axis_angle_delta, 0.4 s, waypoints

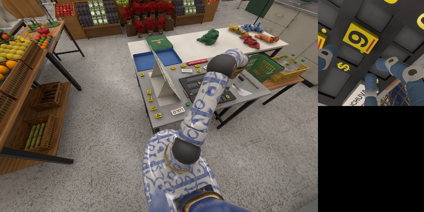R 371 -448 59, -3 10 -99, -100 -3 2, 44, tips 0 -57 147, 14 8 148, -15 8 149. Base. Camera 7 129 669, 52 -17 -84, -30 -95 0

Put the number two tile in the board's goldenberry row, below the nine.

position: -4.5 9.9 1.3; rotation: -0.01 -0.01 1.00 22.4; gripper: 4.8; thumb: 0.0 0.0 0.0; index: 0.4 0.2 -0.1; middle: -0.2 0.2 -0.1
base: 0.0 0.0 0.0
